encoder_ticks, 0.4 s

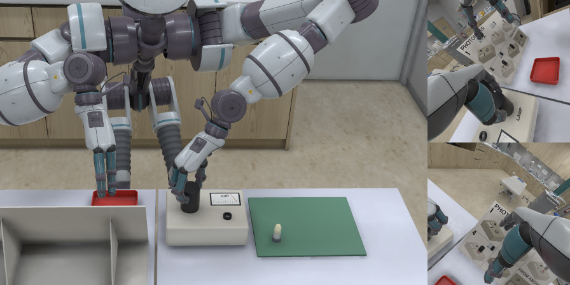R joints 108 58 -49 136 65 -102 65, 610 -198 986, 0 0 -100, 100 0 0, 119, tips 21 -14 152, 30 130 154, 6 130 155. L joints 168 39 -136 132 74 -25 45, 579 24 870, -1 -1 -100, -58 82 0, 45, tips 20 -24 153, 30 -88 155, 6 -89 155. Torso joints 276. Camera 1825 -279 1935, -78 23 -58, 25 97 5
3281,2703,1488,3593,2788,885,2792,119,21,-14,152,30,130,154,6,130,155,3955,2489,499,3553,2896,1759,2562,45,20,-24,153,30,-88,155,6,-89,155,276

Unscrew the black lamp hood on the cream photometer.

3280,2703,1488,3593,2787,885,2792,119,21,-14,152,30,130,154,6,130,155,3821,2526,676,3604,2720,1445,2930,30,23,-42,150,30,-77,152,6,-82,152,276
